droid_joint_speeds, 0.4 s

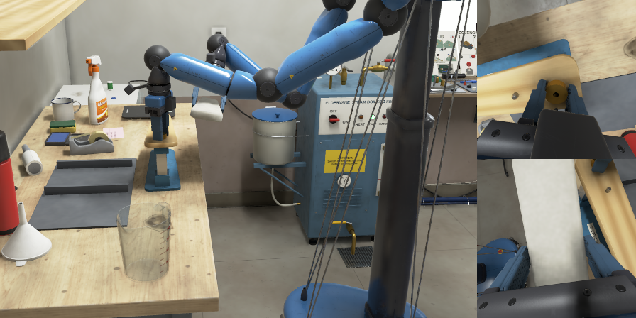R joints 2 17 114 41 -111 114, 530 -91 197, 20 61 -77, 98 -12 16, 82. L joints -11 50 58 0 -109 167, 684 93 169, 0 0 -100, 41 91 0, 33. Torso joints 764. Base. Camera 654 1708 726, -12 -92 -37, -99 12 1

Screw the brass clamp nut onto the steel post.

[0.00, 0.00, 0.00, 0.00, 0.00, 0.00, 0.23, 0.00, 0.00, -0.02, -0.01, 0.01, -0.04, 1.00, 0.000, 0.000, 0.000, 0.000]
